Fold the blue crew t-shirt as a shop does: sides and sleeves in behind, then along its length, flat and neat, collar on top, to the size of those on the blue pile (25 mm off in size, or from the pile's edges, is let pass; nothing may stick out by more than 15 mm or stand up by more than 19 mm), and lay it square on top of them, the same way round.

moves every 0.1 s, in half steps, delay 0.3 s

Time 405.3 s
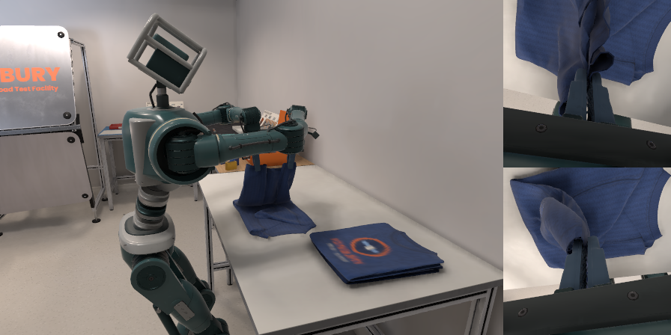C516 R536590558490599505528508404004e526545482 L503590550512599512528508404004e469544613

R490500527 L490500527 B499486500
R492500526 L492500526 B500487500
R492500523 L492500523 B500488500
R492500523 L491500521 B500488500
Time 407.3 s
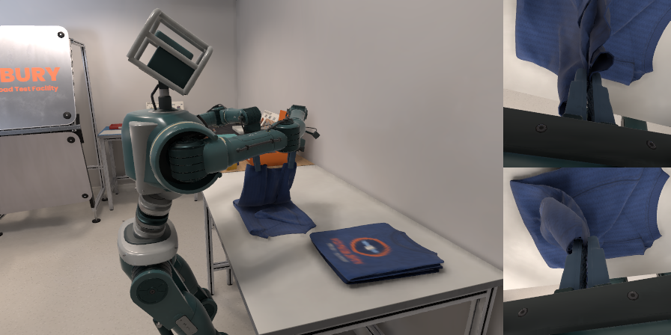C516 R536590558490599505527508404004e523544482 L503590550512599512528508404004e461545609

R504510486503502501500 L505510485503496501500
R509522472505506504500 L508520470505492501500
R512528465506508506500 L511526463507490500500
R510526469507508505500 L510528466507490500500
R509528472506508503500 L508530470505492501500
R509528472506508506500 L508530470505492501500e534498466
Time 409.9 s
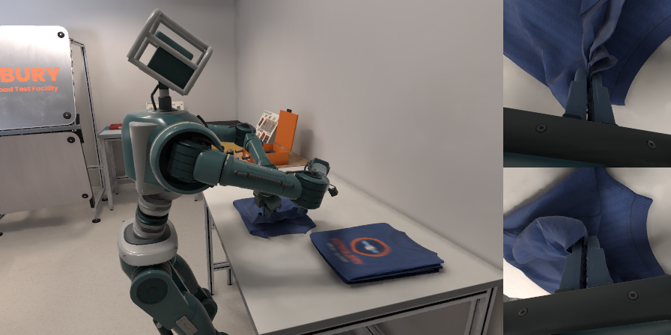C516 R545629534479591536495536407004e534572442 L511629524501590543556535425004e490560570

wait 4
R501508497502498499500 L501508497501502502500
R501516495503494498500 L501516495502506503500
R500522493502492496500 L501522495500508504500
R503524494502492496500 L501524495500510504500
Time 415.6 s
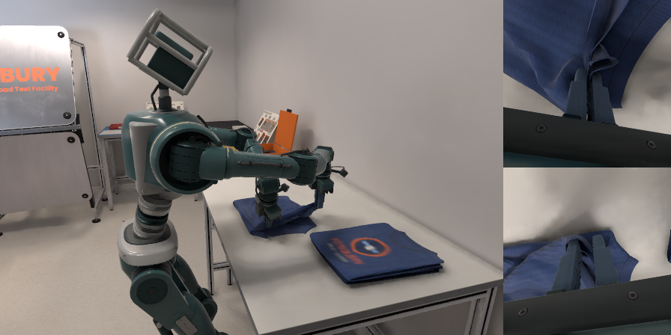C516 R564624539500599516529515405015e532562462 L512636522501590543548537420004e491564567

R500500500500500500495
hold
hold
hold
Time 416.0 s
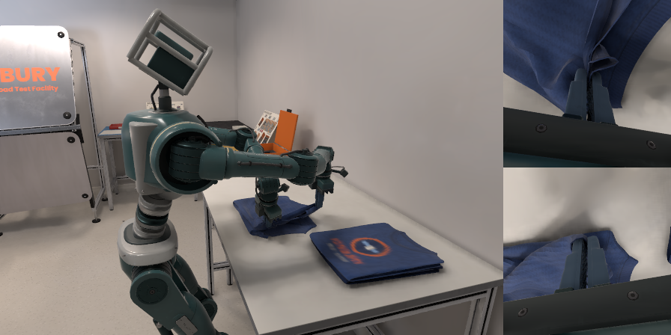C516 R564624539500599515529515405004e532562462 L512636522501590543548537420004e491564567

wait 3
R501502497503500501500
R500504493505500501500
R502506487508500502500
R502506483508500502500
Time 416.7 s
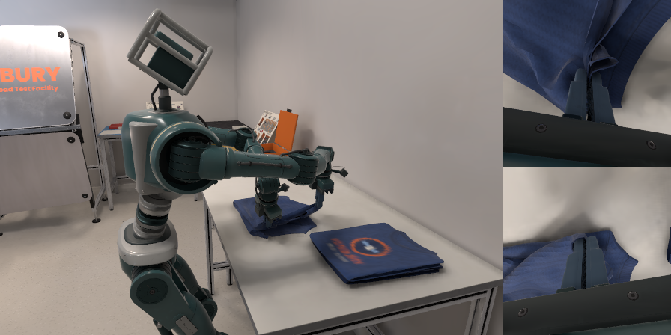C516 R564624539500599516529515405002e532562462 L512636522501590543548537420004e491564567

R502508483508500502500
R502508483509500504500
R504508484509500504500
R504506484508500502500
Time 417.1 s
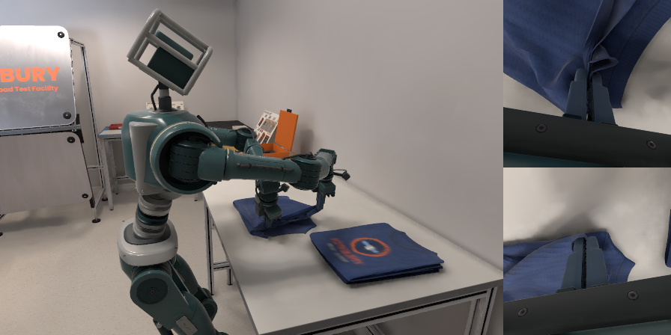C516 R564625536499598521529521406002e534564456 L512636522501590543548537420004e491564567

R502506487508500502500
R501506490
R501504495503500501500
R501500497
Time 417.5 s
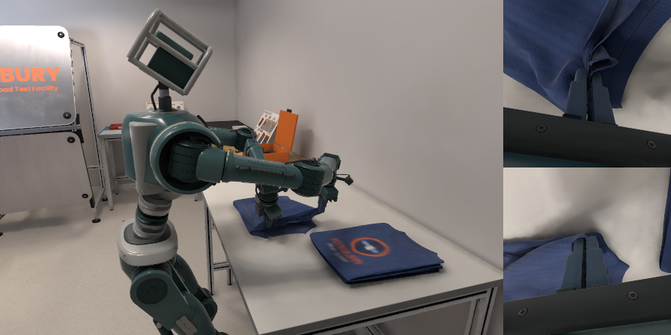C516 R565627532497596528528528408002e535567448 L512636522501590543548537420004e491564567

hold
hold
hold
hold
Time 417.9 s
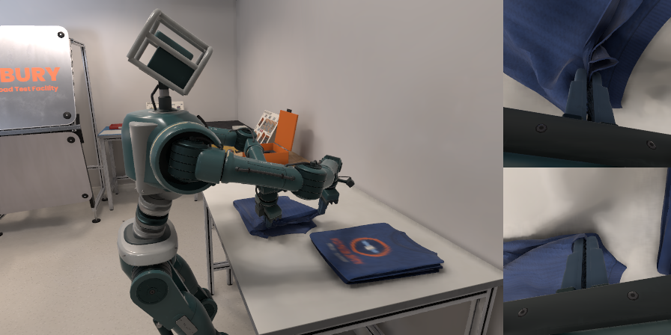C516 R565628531496595530528529409002e535567447 L512636522501590543548537420004e491564567

R497492499501498502500
R495482499502498503500
R492478498502500503500
R489478497502500503500
R491478496502500503500
R491478496503500505500
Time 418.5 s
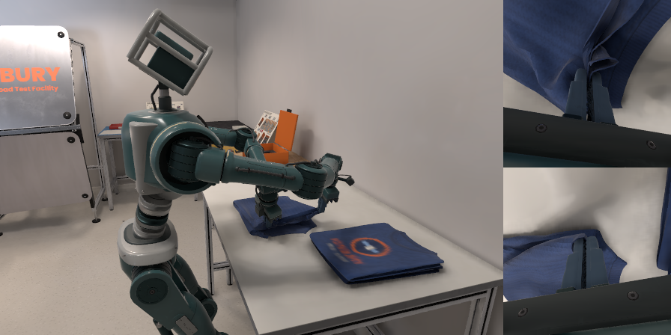C516 R564625531495595530528531409002e535567446 L512636522501590543548537420004e491564567

R488478495503498505500
R486476496503498505500
R487474498503500505500
R488474500503500505500
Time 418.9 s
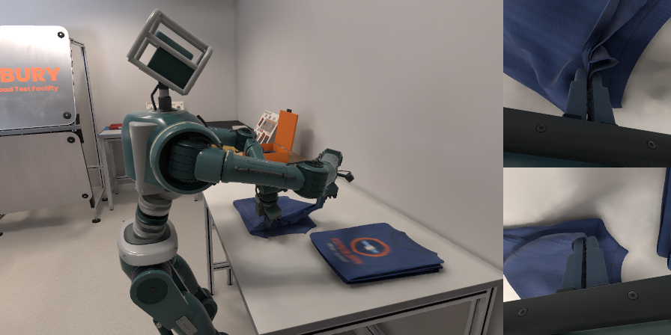C516 R562621530492594532527533410002e535565444 L512636522501590543548537420004e491564567

R485474502503498505500
R483474503503498505500
R481472504503500505500
R484474505501500506500
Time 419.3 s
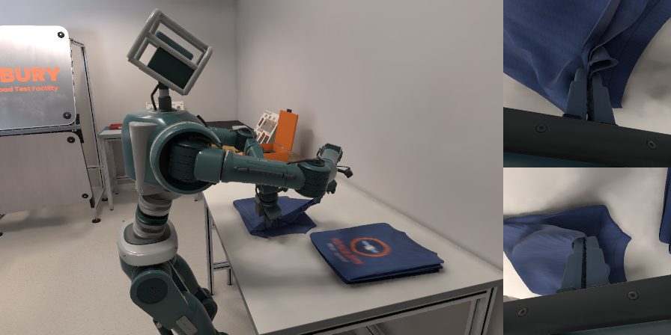C516 R558614530488593534527536411002e536563441 L512636522501590543548537420004e491564567

R490484503
R497496502501500502500
R498500501
hold
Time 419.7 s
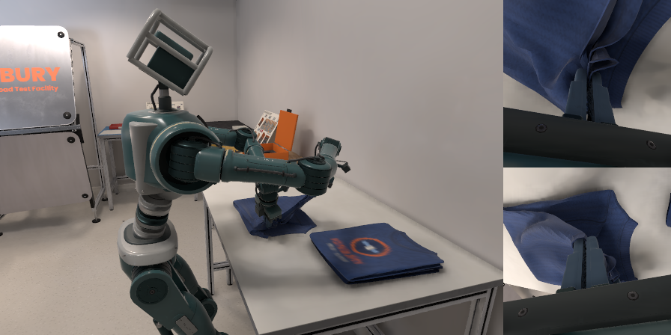C516 R555609531485592535526538411002e536562441 L512636522501590543548537420004e491564567

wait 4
R504502495
R507504489
R509506488502500499500
R510506490
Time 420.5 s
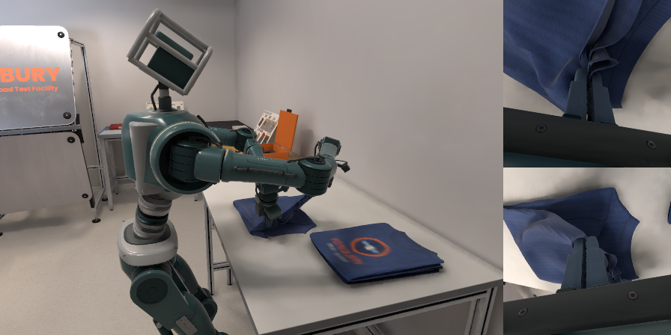C516 R555609531484592536526539411002e536562441 L512636522501590543548537420004e491564567

R511508491
R511510491
R509512492501500497500
R510512494
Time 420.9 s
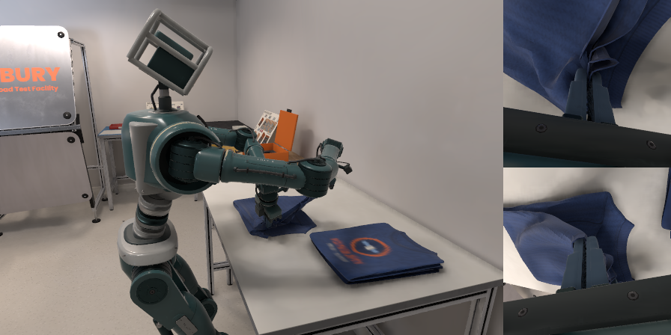C516 R557610529485592536526539412002e536562439 L512636522501590543548537420004e491564567

R509512495
R510514497
R511516496501502497500
R511518496
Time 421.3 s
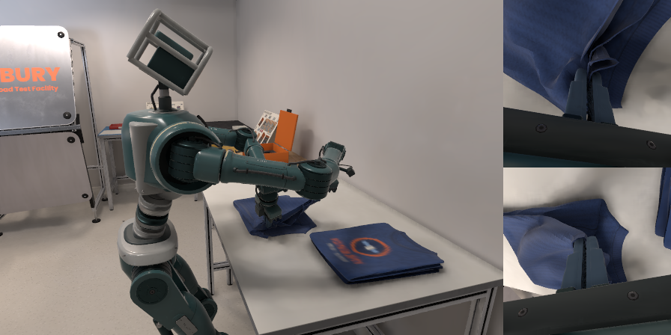C516 R559613527486592536526539412002e536563438 L512636522501590543548537420004e491564567

R511520496501500497500
R512522497
R513524499501500497500
R512522500
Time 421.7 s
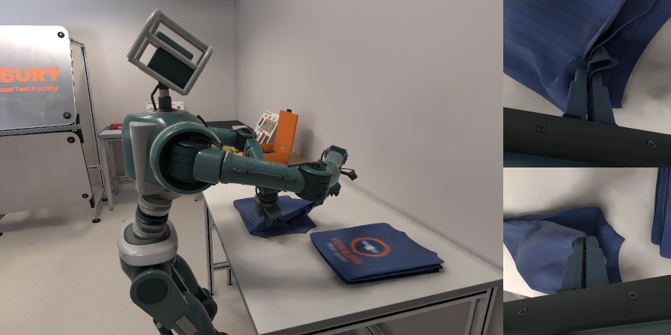C516 R562617526487592537526539412002e536565438 L512636522501590543548537420004e491564567

R507514500
hold
hold
hold
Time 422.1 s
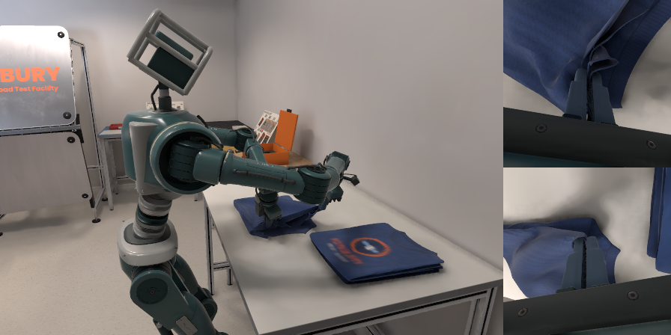C516 R564621526488592537527539412002e535567439 L512636522501590543548537420004e491564567

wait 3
R498508501503500501500
R498518501
R498522504505500501500
R498520504
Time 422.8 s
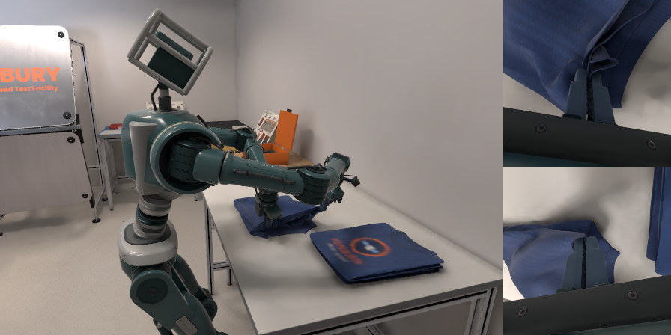C516 R564622526489592537527539412002e535567439 L512636522501590543548537420004e491564567

R498520504505502501500
R496520505
R496520505505500501500
R494520506
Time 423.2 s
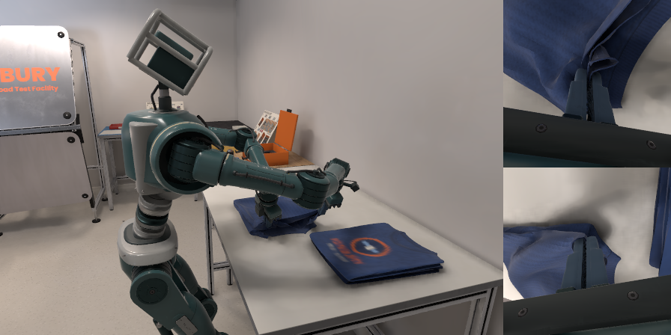C516 R564626527488591540526542413002e535570438 L512636522501590543548537420004e491564567

R494520506505500501500
R493518508
R492518509504500502500
R492518509504500502500
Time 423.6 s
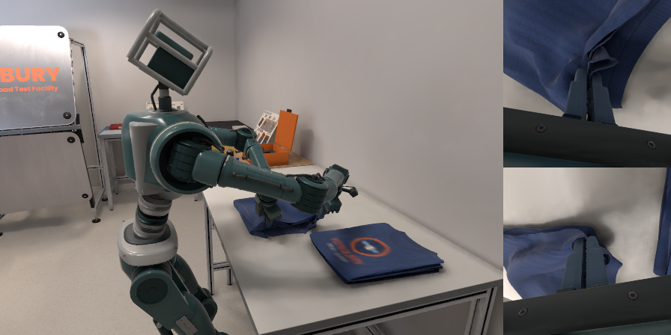C516 R563631528487589543526545414002e534573438 L512636522501590543548537420004e491564567

hold
R498504501502500499500
hold
hold
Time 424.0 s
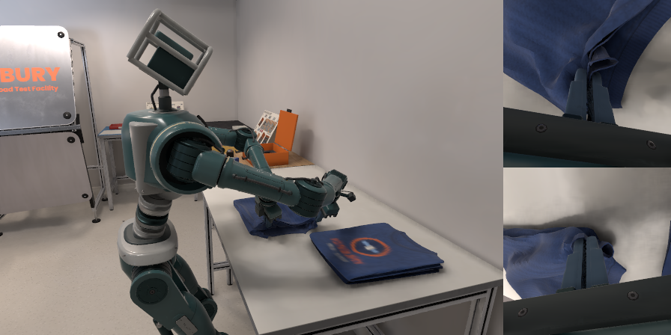C516 R561635530486588546525548416002e533576439 L512636522501590543548537420004e491564567

hold
R500500500500500500510
R497500499500500500509
hold
R498498497
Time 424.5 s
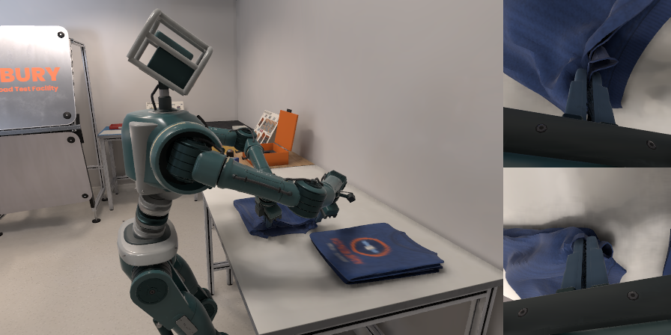C516 R561635529486588546525548416002e533576439 L512636522501590543548537420004e491564567

R501496495
R502492492497500499500
R502488487
R502484483495500499500
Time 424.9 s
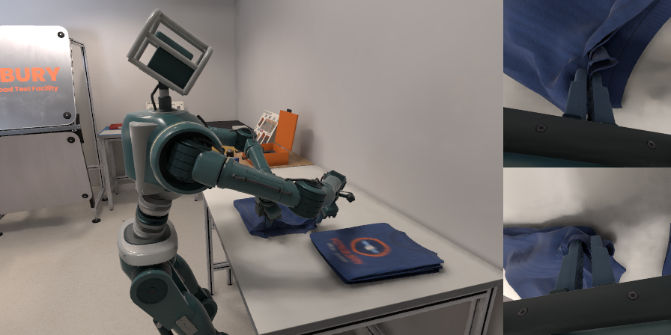C516 R561635529486588546525548416011e533576438 L512636522501590543548537420004e491564567

R505478481495500499500
R504476484495500499500
R502476483492500498500
R502474483489500497500
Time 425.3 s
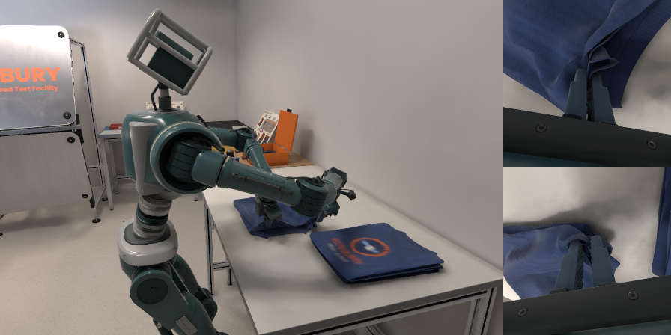C516 R561632526487589543526545415011e533574436 L512636522501590543548537420004e491564567

R502470483486500496500
R502466483484500496500
R499462482481500495500
R500464484480498493500
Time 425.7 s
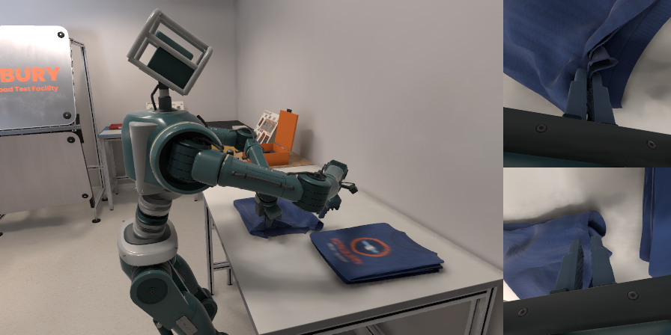C516 R562625522489593536526538411011e535569434 L512636522501590543548537420004e491564567

R501478490486498496500
R498492497
R499500498
hold
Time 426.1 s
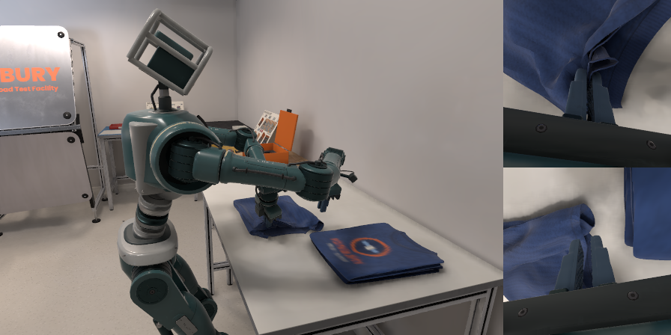C516 R562618519493597525528526408011e536563435 L512636522501590543548537420004e491564567

R500500500500500500521
R500506500503500501500
R499510498505500504500
R499516498508500507500
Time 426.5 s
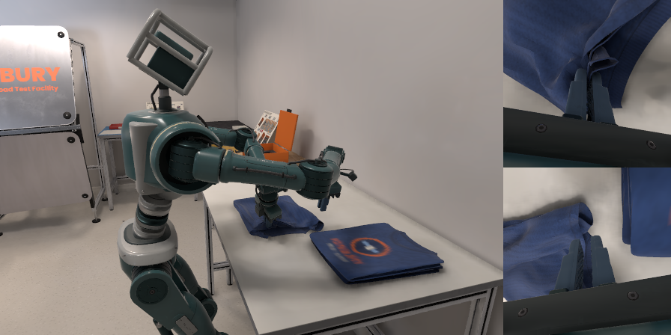C516 R562618518493597524528525407015e536562436 L512636522501590543548537420004e491564567

R501518497511500507500
R501520497511500507500
R500522496510500510500
R500522496510500510500
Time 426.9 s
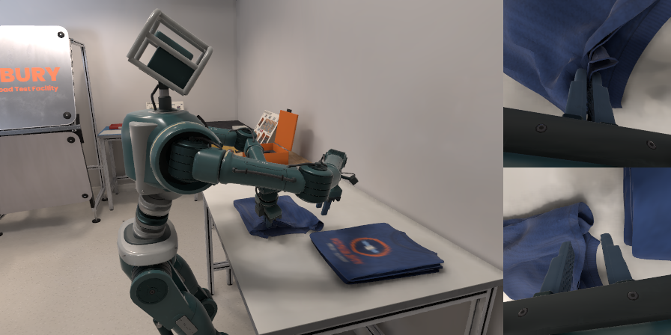C516 R562621518489595528527530409032e536564435 L512636522501590543548537420004e491564567

R500522496512500509500
R499520498511500507500
R498520497511498507500
R499516498508498507500
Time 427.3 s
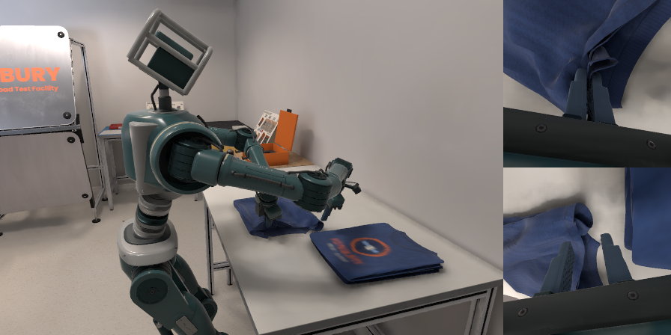C516 R562625517483592536525539411032e535569432 L512636522501590543548537420004e491564567

R501512497506500506500
R500506500504500502500
R500502500
hold
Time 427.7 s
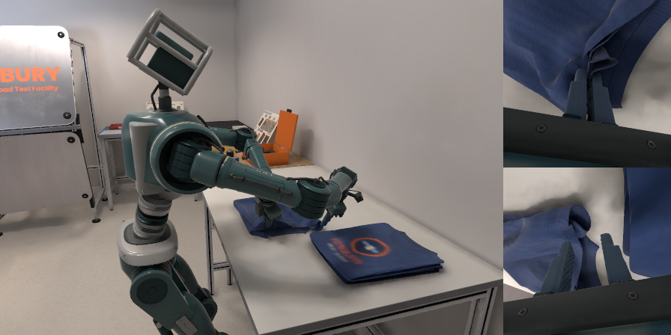C516 R562629517478588542524547415032e533573430 L512636522501590543548537420004e491564567

hold
R498506504493494492492
R495514507487486486500
R493516511485482486500
R492514509485484486500
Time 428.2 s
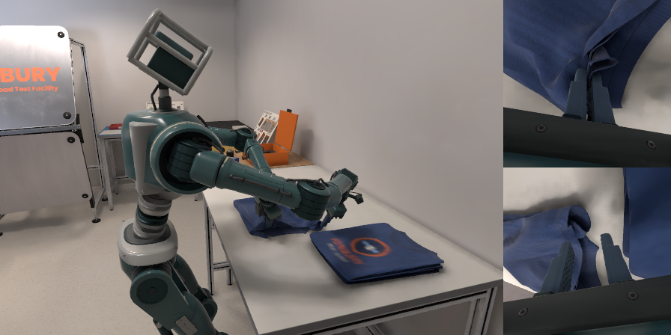C516 R561630517477587543523548415032e533574430 L512636522501590543548537420004e491564567

R493514508487486486500
R495514507490488490500
R497514506492492493500
R499514505494494494500
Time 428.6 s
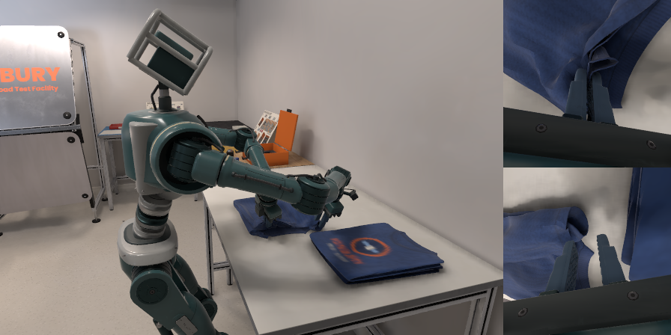C516 R560633519482593532537536414024e534572435 L512636522501590543548537420004e491564567

R498514504495498496500
R496514505
R498514504499500498500
R498514504
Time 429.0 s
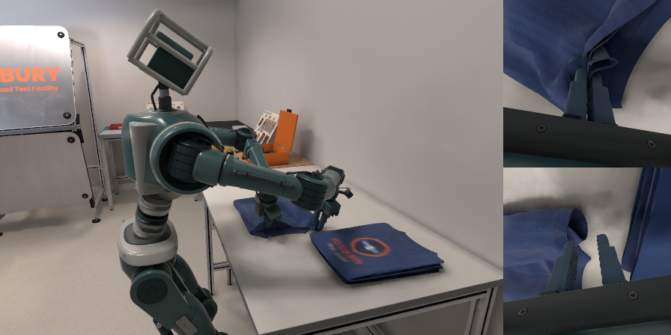C516 R559636520486596524546527415024e534572440 L512636522501590543548537420004e491564567

R499514503499500498500
R499514503
R499512503
R499512503
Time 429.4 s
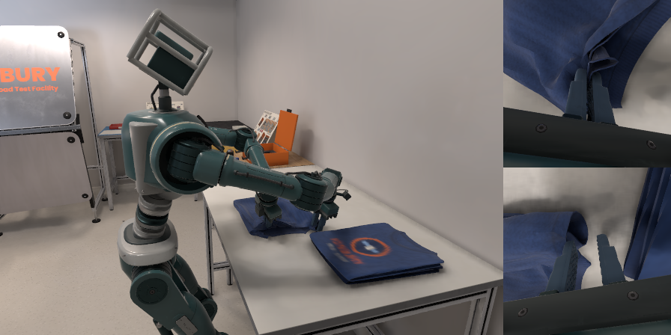C516 R559639521488597523546526415024e534573441 L512636522501590543548537420004e491564567

hold
hold
hold
hold
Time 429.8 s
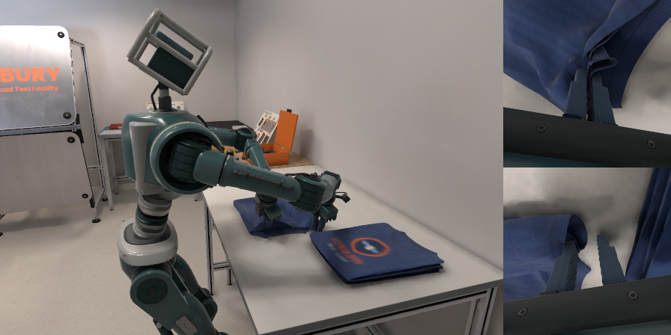C516 R559642521488597523546526415024e533574442 L512636522501590543548537420004e491564567

hold
R500500500500500500497
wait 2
R500500500500500500497
hold
